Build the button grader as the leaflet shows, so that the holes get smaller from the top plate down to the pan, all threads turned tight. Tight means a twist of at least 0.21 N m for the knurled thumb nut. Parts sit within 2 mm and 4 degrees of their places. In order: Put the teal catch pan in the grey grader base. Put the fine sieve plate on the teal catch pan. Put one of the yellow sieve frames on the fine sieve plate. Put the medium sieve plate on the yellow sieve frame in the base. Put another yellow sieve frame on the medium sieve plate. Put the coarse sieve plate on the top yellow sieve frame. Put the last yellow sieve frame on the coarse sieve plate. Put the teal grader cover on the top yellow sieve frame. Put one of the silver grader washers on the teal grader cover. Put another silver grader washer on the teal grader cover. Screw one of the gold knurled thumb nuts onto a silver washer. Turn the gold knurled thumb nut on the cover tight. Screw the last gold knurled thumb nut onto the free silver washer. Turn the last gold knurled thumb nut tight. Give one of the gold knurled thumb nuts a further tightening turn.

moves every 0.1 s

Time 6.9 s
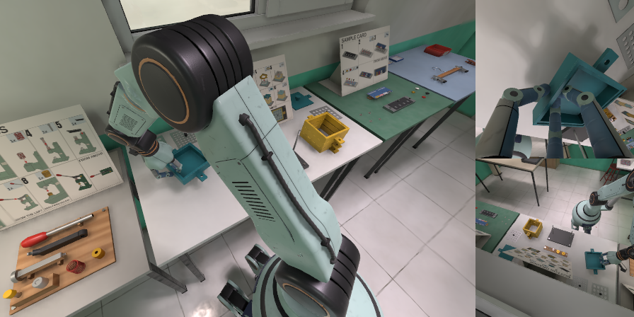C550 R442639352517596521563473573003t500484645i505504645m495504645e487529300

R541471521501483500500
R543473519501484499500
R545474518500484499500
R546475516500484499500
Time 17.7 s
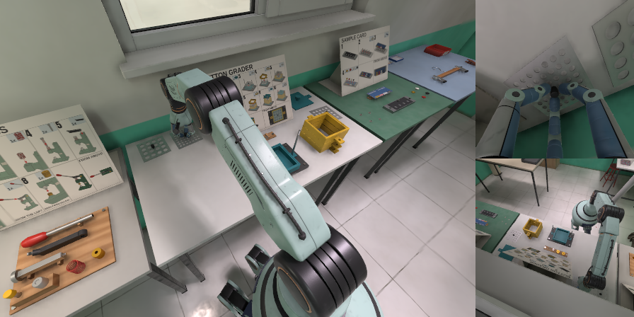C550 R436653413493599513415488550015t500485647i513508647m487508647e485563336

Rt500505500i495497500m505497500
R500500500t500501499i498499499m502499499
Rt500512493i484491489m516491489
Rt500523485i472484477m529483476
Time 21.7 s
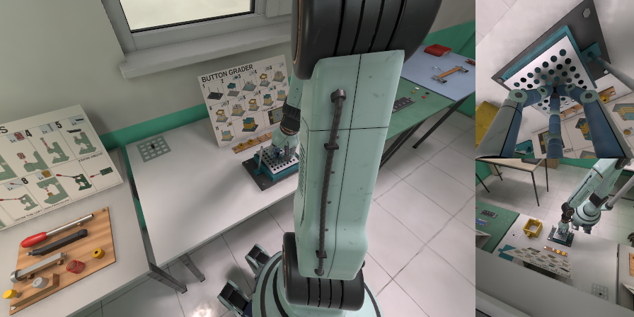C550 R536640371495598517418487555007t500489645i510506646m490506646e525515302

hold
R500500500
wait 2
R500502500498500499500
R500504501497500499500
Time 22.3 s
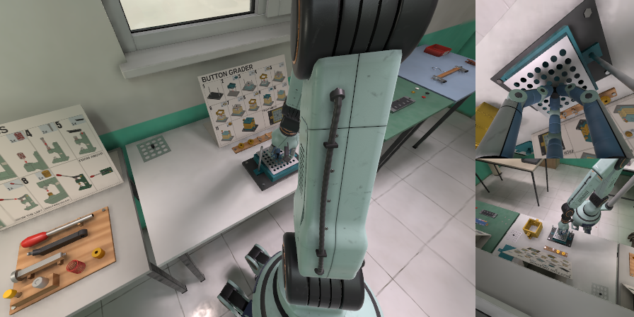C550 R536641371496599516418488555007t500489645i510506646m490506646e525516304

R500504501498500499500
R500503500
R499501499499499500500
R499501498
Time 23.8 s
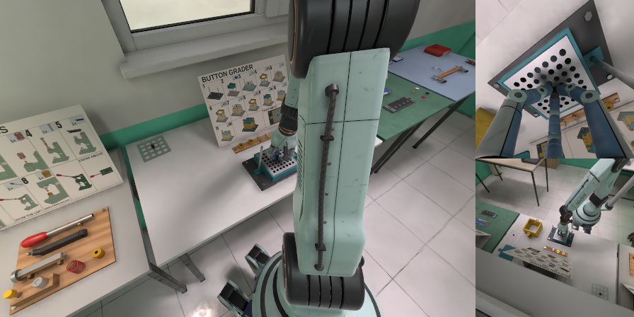C550 R536643371495599509417491555009t500487646i511506646m489506646e525518308

Rt500496500i504502500m496503500
Rt500493500i506503500m494504500
Rt500495500
Ri503502500m497502500
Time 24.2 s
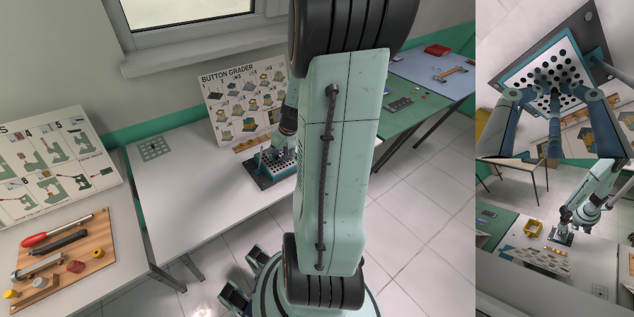C550 R536643371495599509417491555022t500481646i516509646m484510646e525518308

Rm499500500
hold
hold
R500490500t500494500i505503500m495503500
R500480502500502500500
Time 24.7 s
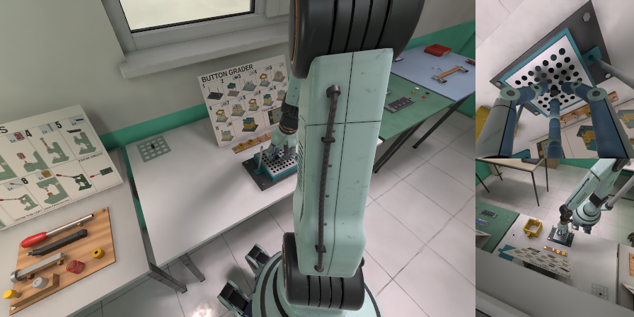C550 R536640371496599509417491556029t500477646i519511646m481511646e525517306

R500473508501514501500
R501469517501526502500
R505469528502533503500
R509472536502535503500
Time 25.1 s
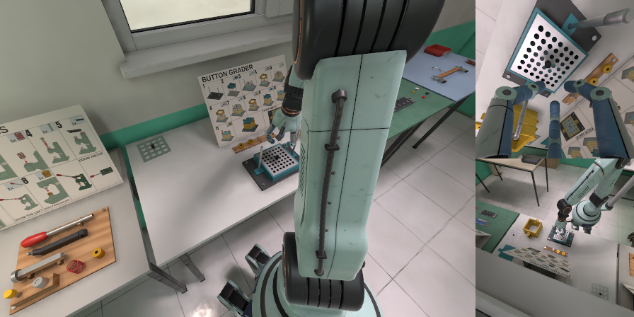C550 R537627380497599514447487584035t500474646i522513646m478513646e525515302

R514475540502536502500
R520478540503537502500
R527481537504537501500
R533484533504537501500
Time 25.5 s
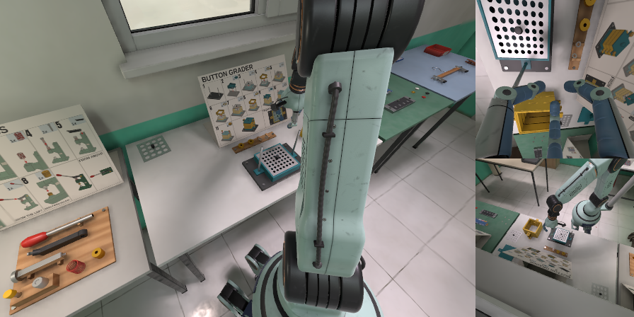C550 R547617397503598518500482598035t500474646i522513646m478513647e528518309

R538489527504537500500
R543494520504537499500
R546500513505537499500
R546506506504537499500
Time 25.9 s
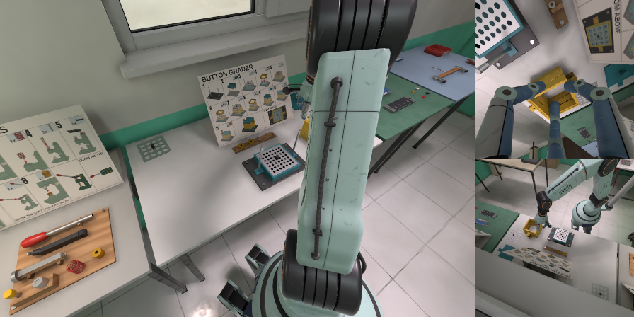C550 R567616405514597519553477582035t500474646i522513646m478513647e533522316

R541512499504536498500
R535518496503535497500
R521521496502526498500
R509520498502516498500
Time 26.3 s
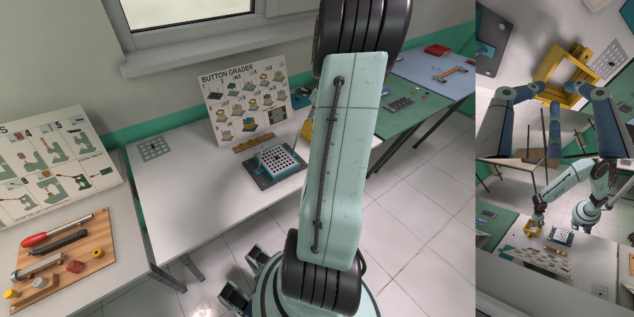C550 R580623404523596514582473550035t500474646i522513646m478513646e538526322

R502512499501508498500
hold
R500500500500500500500
hold
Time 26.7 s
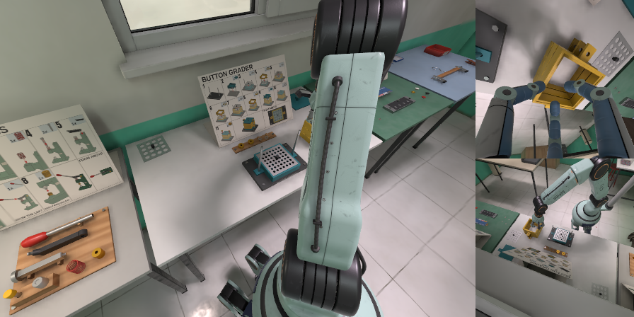C550 R580625404525596514584472546035t500474646i522513646m478513646e538527323

R500502499
R500510499
R501518499
R501522500
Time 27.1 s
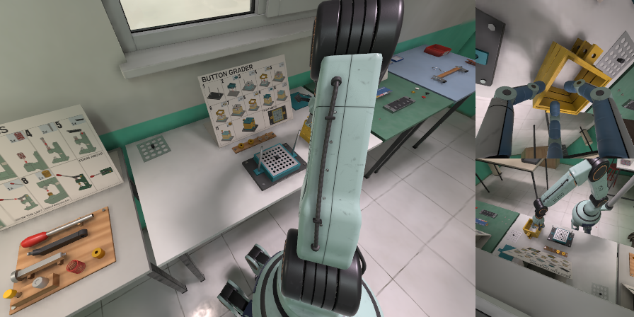C550 R580631404525596514584472546035t500474646i522513646m478513646e538528325

R500521500t500504500i496498500m504497500
R499518500
R499513500m504497500
R500507500t500504501i496498500m504498500
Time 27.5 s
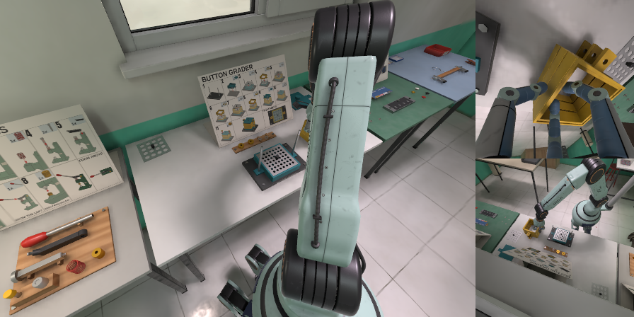C550 R580638404525596514584472546027t500478646i519511646m482510647e539530328

Ri496498500m504498500
Rt500504500i496498500m504498500
Rt500505500i496497500m504498500
Rt500501500i496497500m504498500
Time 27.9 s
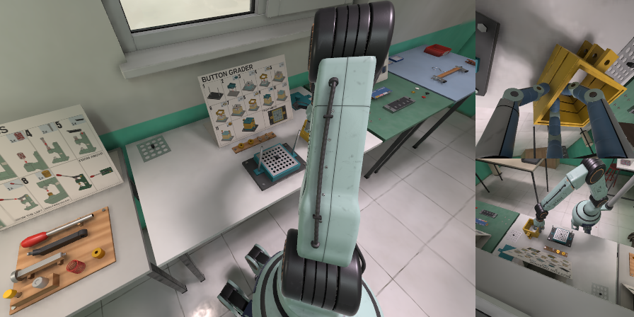C550 R580638404525596514584472546017t500483647i514508646m486508647e539531328

Ri496497500m504497500
Ri496497500m505497500
Ri495497500m505497500
Ri495497500m505497500
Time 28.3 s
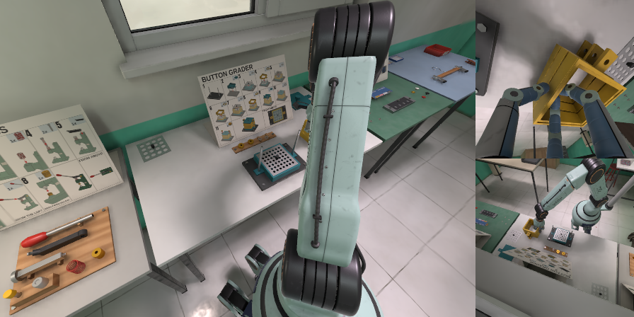C550 R580638404525596514584472546012t500481647i510506647m490506648e539531328

Ri495497499m506496499
Ri494496499m506496499
Rt500507497i492495495m509494495
R500499500t500519491i479487484m522487483
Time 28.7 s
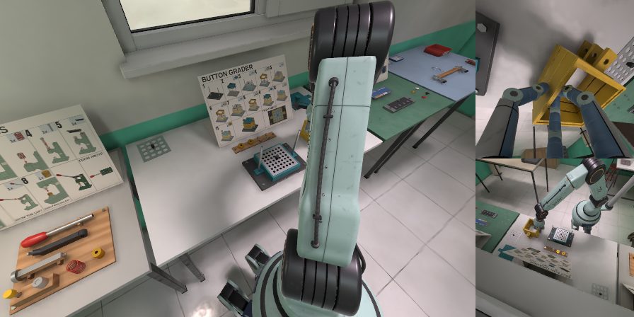C550 R580638404525596514584472546006t500481647i506504647m494504648e539531328

R500493499500499500500t500529482i468481469m532481468
R499486499500497500500t500531480i466480466m534480464
R497480497500491500500
R495476494500485500500t500530481
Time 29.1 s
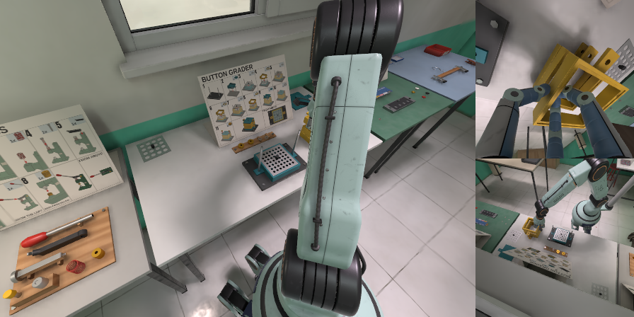C550 R579631403523596516579472554003t500484645i505504646m496504646e538528325

R493474490500483500500
R491473487500482500500
R488474485500482500500
R487475484500482500500
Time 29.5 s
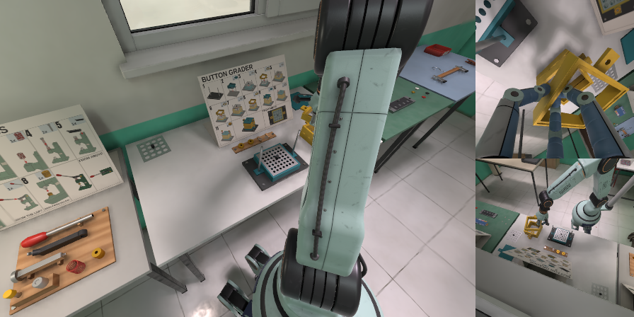C550 R575620397518596522561472574003t500484645i505504646m496504646e535521314

R486476482500483500500
R485477481500483500500
R483478479500482500500
R483480479499482500500
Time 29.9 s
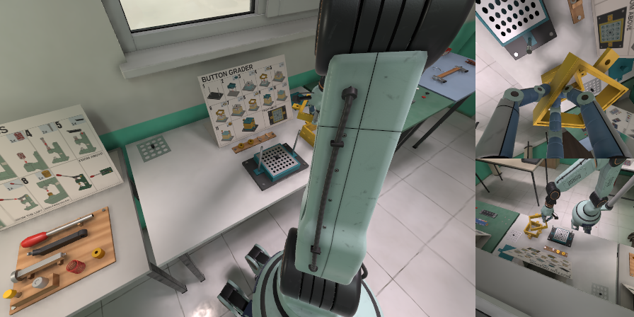C550 R568610388512596526539472588003t500484645i505504646m496504646e531514301

R482482478499482500500
R482484478500483500500
R481486477500483500500
R481489476500482500500
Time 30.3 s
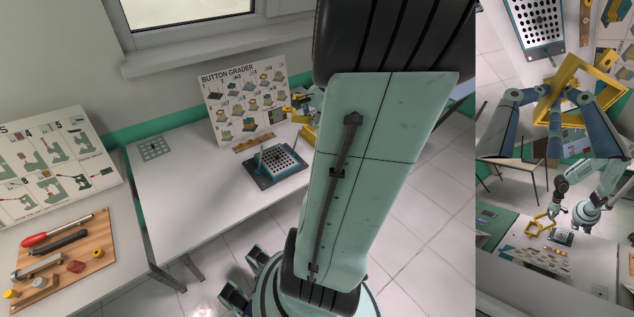C550 R559604378505596528514472595003t500484645i505504646m496504646e526511289

R481492477500482500500
R481494477500482500500
R481498477499483501500
R482501477499483501500
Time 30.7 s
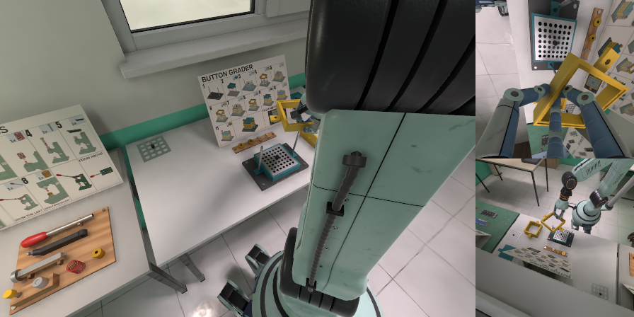C550 R551602367497596527488472595003t500484645i505504646m496504646e522509278

R483505480500482500500
R485509481500482500500
R487512484500482500500
R489515487500483501500
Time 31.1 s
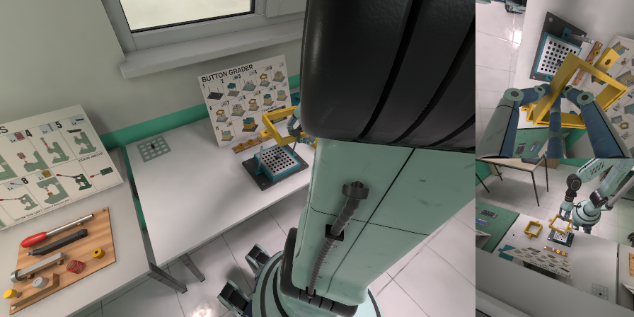C550 R544607360490596526462472588003t500484645i505504646m496504646e520509272

R494516492500486501500
R498514497500490500500
R499508499500494500500
hold
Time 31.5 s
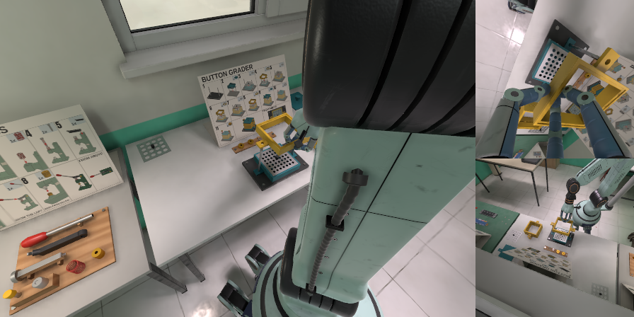C550 R543612358486596524450472582003t500484645i505504646m496504646e521509274

hold
R500500500
hold
R500502500499501500500
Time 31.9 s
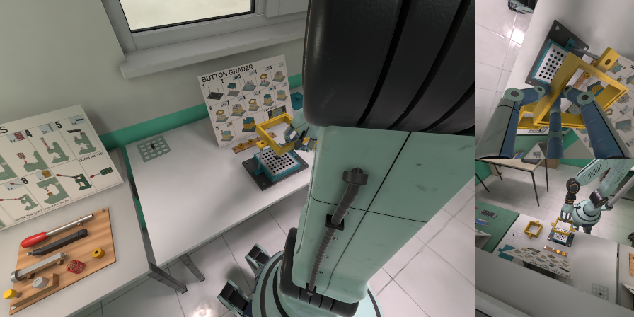C550 R543612358486596524451473583003t500484645i505504646m496504646e521509274

R501503500498501500500
R501504501499501500500
R500504501
R500504500
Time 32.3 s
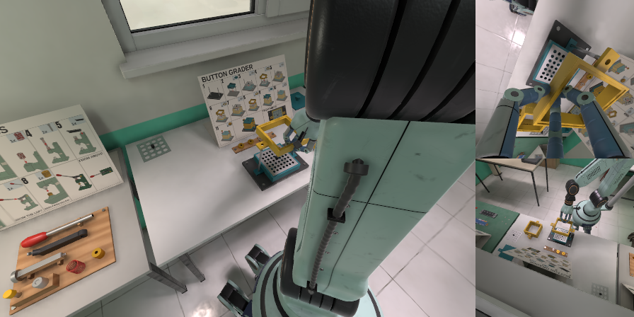C550 R543614358487597522452474584003t500484645i505504646m496504646e521509276

R500504500
R500505500
R500507500
R500509499
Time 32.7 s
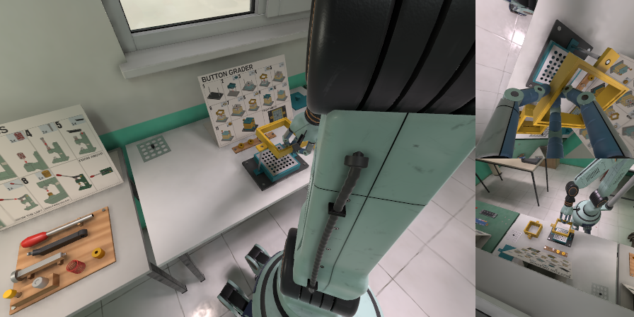C550 R543617358487597522452474584003t500484645i505504646m496504646e522509278

R500509499
R500508500
R500507500
hold
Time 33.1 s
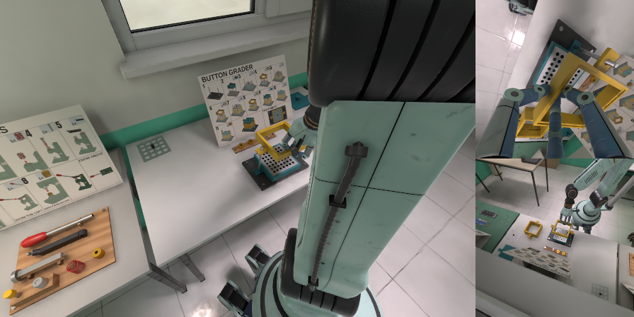C550 R543620358487597522452474584003t500484645i505504646m496504646e523509280

hold
hold
R500508500
R500517500
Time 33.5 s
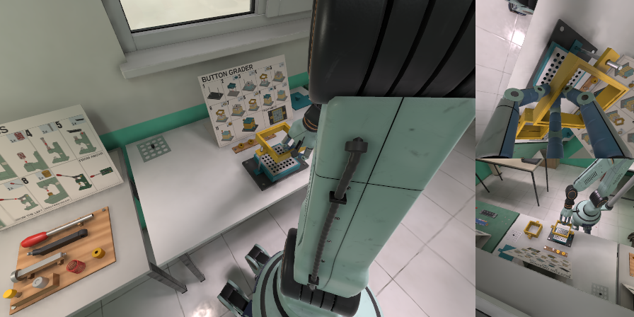C550 R543623358487597522452474584003t500484645i505504646m496504646e523509281

R500525500
R500530500
R500530500
R501527500
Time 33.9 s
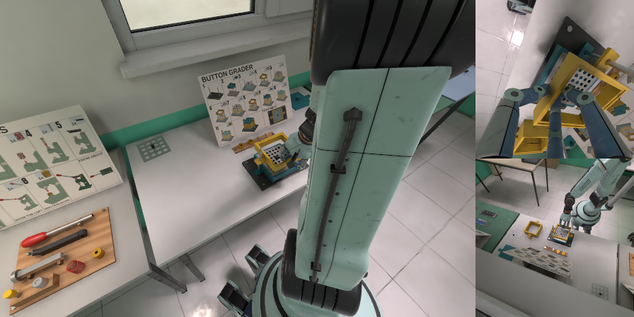C550 R543636359486597522452474584003t500484645i505504646m496504646e526511291

R500521499
R500515499
R500510500
R500507500t500529482i467480467m533480466
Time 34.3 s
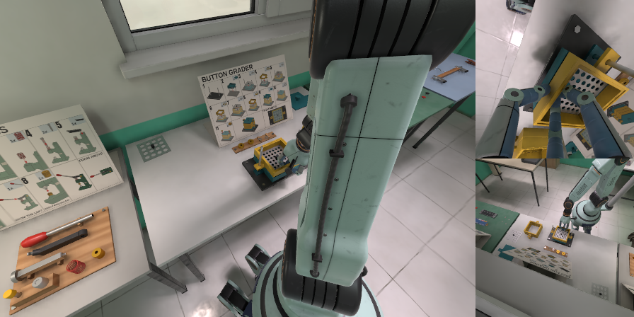C550 R543642359486596522452474583003t500484645i505504646m496504646e528513297

R500503500t500521488i477485479m523485478
Rt500505497i497497494m502497494
Rt500494501i513507501m486507500
R500500500t500492501i515507501m484507501
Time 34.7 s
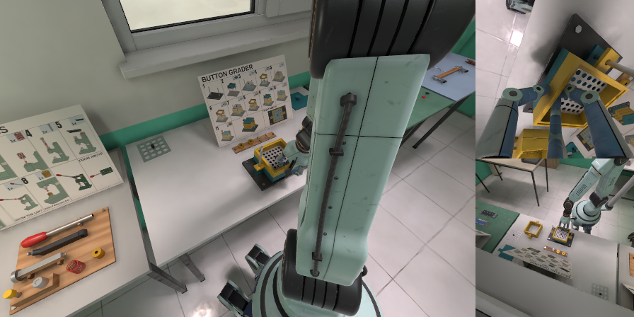C550 R543643359486596523452474583013t500481646i510507645m490507645e528513298

Rt500492501i516507502m483507502
Ri508504501m491504501
Rt500499500m498501500
Ri500500501m501500500
Rt500501500
Ri499499500
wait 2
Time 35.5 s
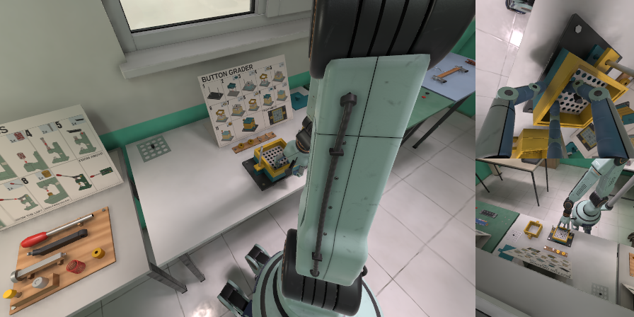C550 R543643359486596523452473583032t500476646i521512647m479512646e528513298

R500491500t500502499i497498498m502499499
R500481499t500507497i490494495m509495496
R503472495t500503499i496498499m503498499
R506470490t500507497i491495496m509494496
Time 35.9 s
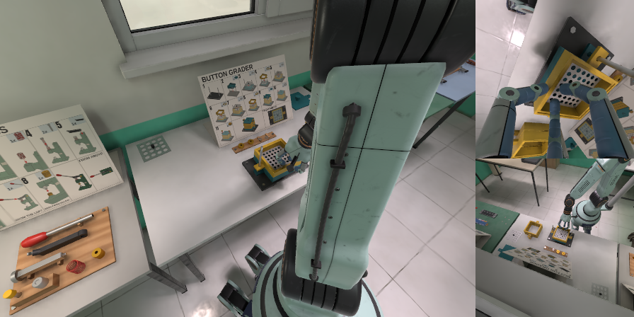C550 R544635357486596523452473583020t500480644i514508644m484509644e526511291

R510485482t500496502i504503503m496502502
R513503477t500502500i497498499m504498499
R509507485t500496502i506504503m495503503
Rt500498501
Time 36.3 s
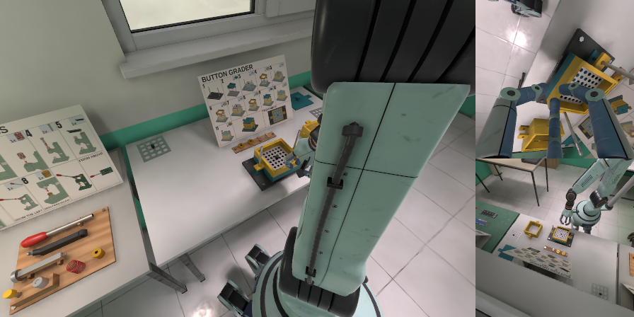C550 R548633350486596523452473583019t500481645i514508644m485508644e525510285

Ri505503502
R500500500t500499501
hold
B499497500
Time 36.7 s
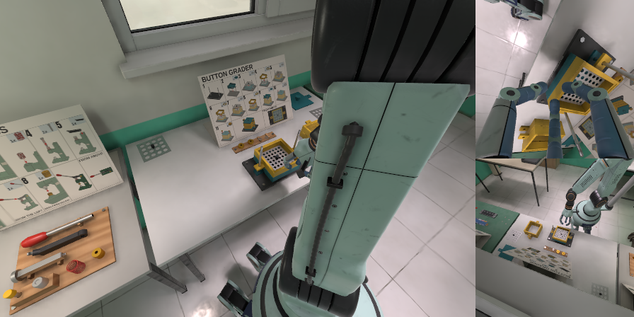C550 R548633350487596523452474583027t500478647i519511646m482510646e525510285

B497491500
B494484500
B492478500
B490474500
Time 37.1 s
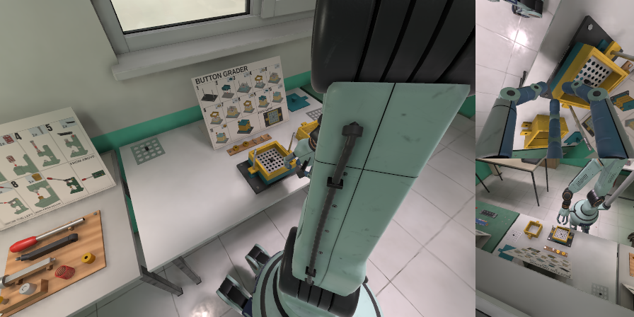C550 R548633350487596523452474583027t500478647i519511646m482510646e524510284

B489470500
B489468500
B488466500
B488466500
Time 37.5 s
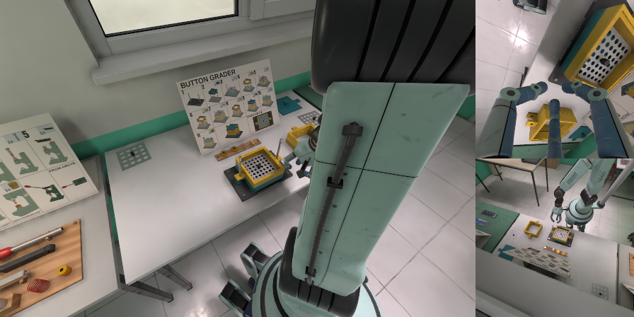C550 R548633350487596523452474583027t500478647i519511646m482510646e523510284

B488468500
B489470500
B491474500
B492478500
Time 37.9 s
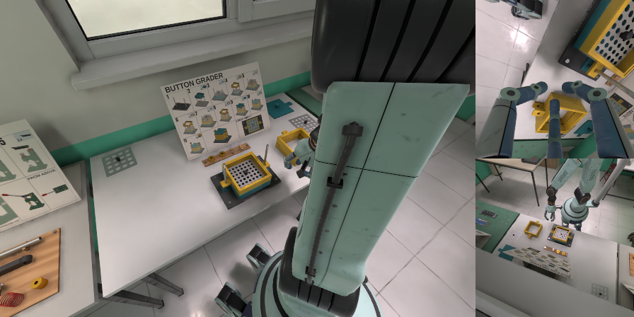C550 R548633350486596523452474583027t500478647i519511646m482510646e523510284

B494484500
B496490500
hold
hold
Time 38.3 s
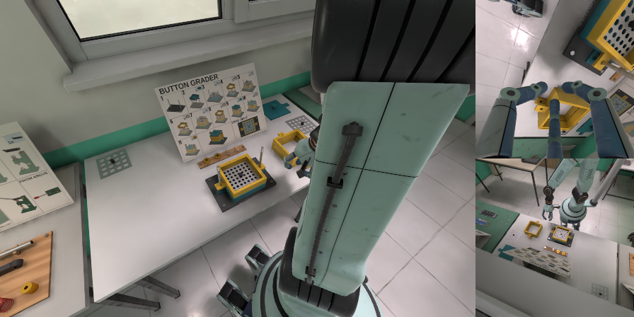C550 R548633350486596523452474583027t500478647i519511646m482510646e525510285

hold
R503500509499498499500 B500499500
R507499519498496499500
R510499530497495499500
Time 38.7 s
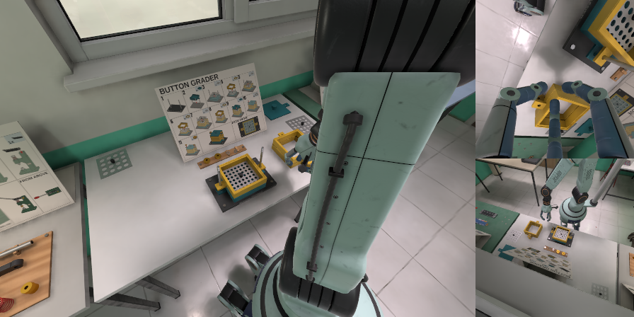C550 R550633355487597520448476582027t500478647i519511646m482510646e526511288

R512498537497494498500
R514498543497494497500
R515498546497495497500
R516499548498495498500
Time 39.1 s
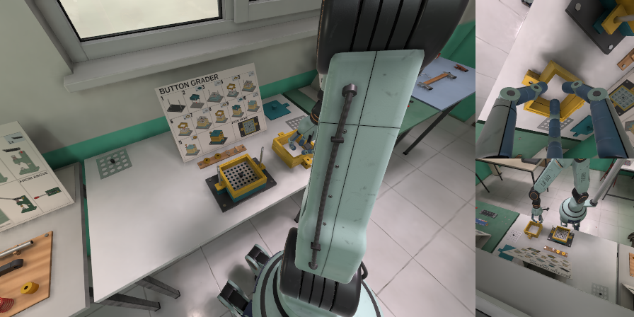C550 R556632375489599514440483578027t500478647i519511646m482510646e532515303

R516499548498495498500
R516499547498495498500
R516499547498495498500
R516500547498495497500
